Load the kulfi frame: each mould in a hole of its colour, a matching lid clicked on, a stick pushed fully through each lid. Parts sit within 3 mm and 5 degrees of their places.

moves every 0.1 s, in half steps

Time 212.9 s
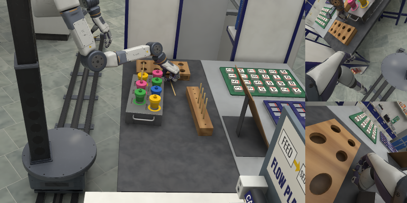C534 R541732639500600495600500508000t518539605i519555607m506545564r490542557l478541552e448681592 L439702687472596510409471528096t515512623i521394624m504394625r487393622l472396602e386671756

R500464500t504524482i505478483
R500438500t505528477i507475478m501500500r500501499l500500499
R500416500t505529476i506474477m500500498
R500402500r500501498
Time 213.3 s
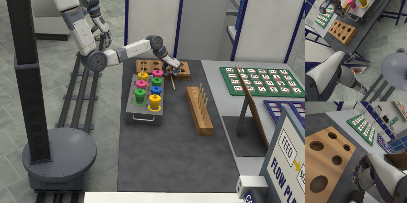C534 R541721639501600495600500508000t519541606i519555607m507544565r490543557l478541552e449681591 L439702687472596510409471528096t515512623i521394624m504394625r487393622l472396602e386671756

R500400500l500501499
R500400500t504525478i507474478e530486497
R500400500
R500402500
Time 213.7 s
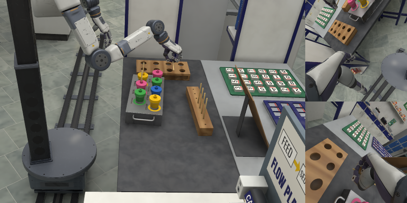C534 R541701639501600495600500508000t520542605i519555607m506544564r490543556l478542551e454679591 L439703687472596510409471528096t515512623i521394624m504394625r487393622l472396602e386671756

R500402500
R499402498
R496404495500502500500
R492418488506506498500
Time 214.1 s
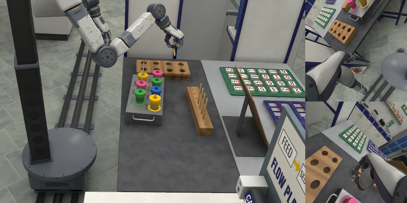C534 R541682638501600495600499507000t520542605i519555607m506544564r490543556l478542551e461675593 L439702687472596510409471528096t515512623i521394624m504394625r487393622l472396602e386671756

R488438483515510495500i507473477m500501499
R486458481524514490500
R486470481530516489500
R486478481531520486500
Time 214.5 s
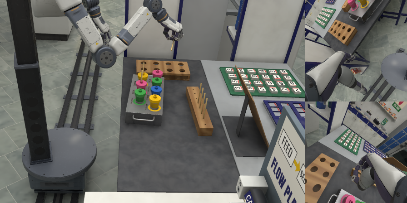C534 R538672635507599509600494498000t520542605i519555607m506545563r490543556l478542551e458676592 L439702687472596510409471528096t515512623i521394624m504394625r487393622l472396602e386671756

R488480481531520486500
R486484481531520486500
R486484481533520486500e454518480
R483486480534520488500e455516468
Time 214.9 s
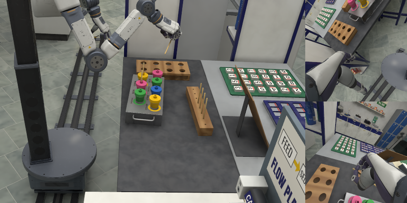C534 R536668633519594529597486482000t520542605i519555607m506545563r490543556l478542551e449681591 L439702687472596510409471528096t515512623i521394624m504394625r487393622l472396602e386671756

R485486477532520488500e451516475
R485490477531520486500e445518485
R483490480531520486500e444514475
R482492482533520486500e442514480
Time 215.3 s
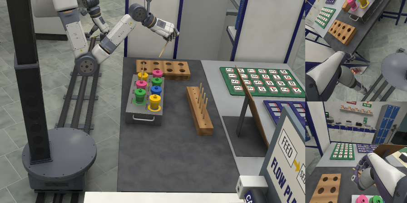C534 R533665629532583545592483465000t520542605i519555607m506545563r490543556l478542551e439684586 L439703687472596510409471528096t515512623i521394624m504394625r487393622l472396602e386671756

R483490480533520486500e440510481
R483494478533520486500e438508483
R483492478533520486500t502525477i507473476e440504476
R482492481534520488500e440504483
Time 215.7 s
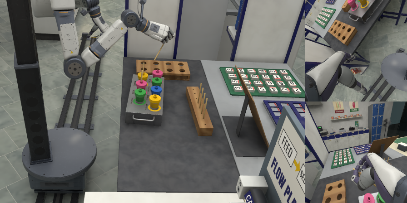C534 R530663625547567557585484449000t520542605i519555607m506545563r490543556l478542551e427685582 L439702687472596510409471528096t515512623i521394624m504394625r487393622l472396602e386671756

R482492481534520488500e442502486
R484494482531520486500e443500484
R484496482531520486500e446496481
R485496484533520486500e450496486
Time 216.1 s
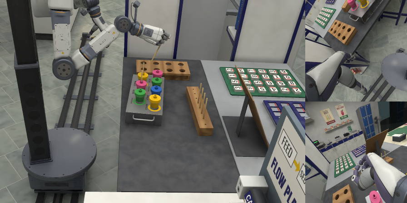C534 R528661622561549563575490435000t520542605i519555607m506545563r490543556l478542551e415685579 L439702687472596510409471528096t515512623i521394624m504394625r487393622l472396602e386671756

R485498486533520486500e451498496
R489500491533520486500e454500508
R489504493534520488500t502525478e457498515
R488510487528518489500e455496516
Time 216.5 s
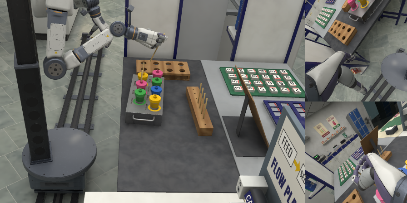C534 R526659619573528563565499424000t520542605i519555607m506545563r490543556l478542551e406685579 L439702687472596510409471528096t515512623i521394624m504394625r487393622l472396602e386671756

R484518482522516491500e454496512
R487528485515508493500e463494497
R493534492e476492484
R499526496e489492485
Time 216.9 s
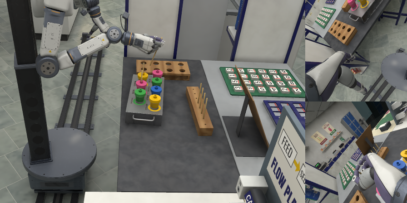C534 R523664616578517560560505420000t518542605i519556607m506545563r490543556l478542551e399684579 L439702687472596510409471528096t515512623i521394624m504394625r487393622l472396602e386671756

Re498496492
hold
hold
hold
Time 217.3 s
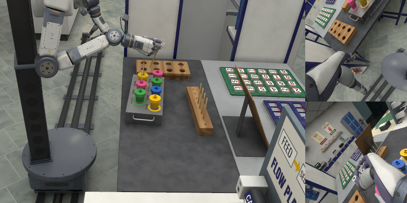C534 R523665616578517560560505420000t517542605i519556608m506545563r490543556l478542551e398683578 L439702687472596510409471528096t515512623i521394624m504394625r487393622l472396602e386671756

hold
hold
R500500485501500496500e497494478
R496500468504500493500e492486459
R496498447507500488500e478482456
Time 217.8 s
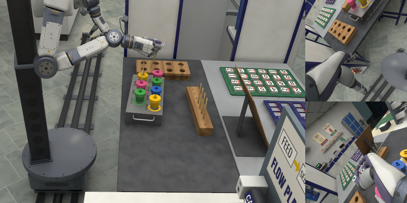C534 R523665614578515560560505420000t517542605i519556608m506545563r490543556l478542551e398682574 L439703687472596510409471528096t515512623i521394624m504394625r487393622l472396602e386671756

R496496432507498483500e468482470
R494498426509498481500e462484486
R494498426509498481500
R497500434509498481500
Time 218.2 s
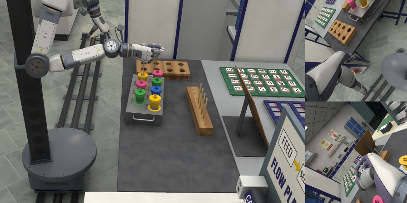C534 R522664600579502562562502421000t517542605i519556608m506545563r490543556l478542551e391679570 L439702687472596510409471528096t515512623i521394624m504394625r487393622l472396602e386671756

R498502440509498483500
R498506446509500487500
R497506451505500490500
R496508453503500491500
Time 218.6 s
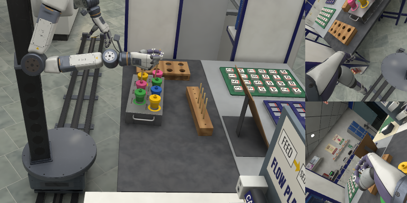C534 R522664589578491562563499422000t517542605i519556608m506545563r490543556l478542551e388679573 L439702687472596510409471528096t515512623i521394624m504394625r487393622l472396602e386671756

R497508455503500491500
R498508459504500493500
R500508466504500493500
R500506481
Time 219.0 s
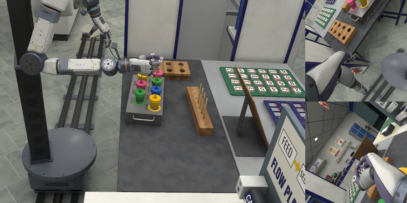C534 R521666581577485563563498422000t517542605i519556608m506545563r490543556l478542551e388679574 L439702687472596510409471528096t515512623i521394624m504394625r487393622l472396602e386671756

R500502494501500498500
hold
hold
hold
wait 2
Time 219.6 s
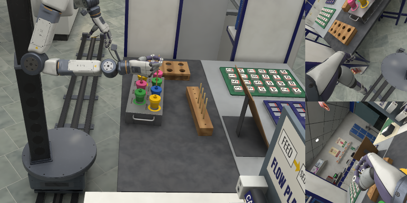C534 R521666580577484562563497422000t517542605i519556608m506545563r490543556l478542551e388679575 L439702687472596510409471528096t515512623i521394624m504394625r487393622l472396602e386671756

R501504504
R502508508
R502510508
R502512506
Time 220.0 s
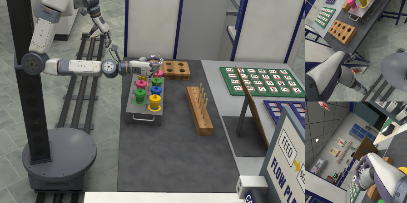C534 R521668581577484562563497422000t517542605i519556608m506545563r490543556l478542551e388680576 L439702687472596510409471528096t515512623i521394624m504394625r487393622l472396602e386671756

R501514502
R500512500
R500510500
R500506500t505525479i507473474
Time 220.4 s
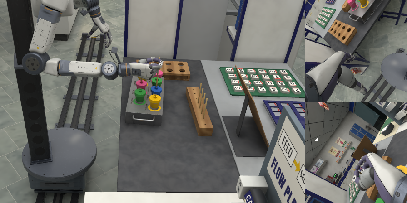C534 R521670581577484562563497422000t517542605i519556608m506545563r490543556l478542551e388681578 L439702687472596510409471528096t515512623i521394624m504394625r487393622l472396602e386671756

R500506500
R499506498
R499508498
R499510498
